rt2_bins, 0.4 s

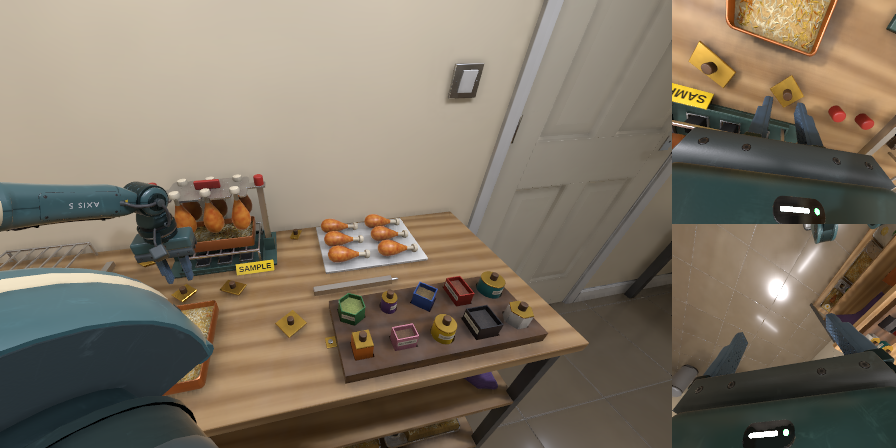R 330 -399 330, 0 0 -100, 0 100 0, 110. L 266 614 62, -1 0 -100, -77 64 0, 31. Base. Head 34 34. Camera 102 50 524, 68 46 -57, 56 -83 0

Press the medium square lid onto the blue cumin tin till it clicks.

0 128 128 128 128 128 128 0 128 130 119 128 128 128 182 128 128 128 128 128
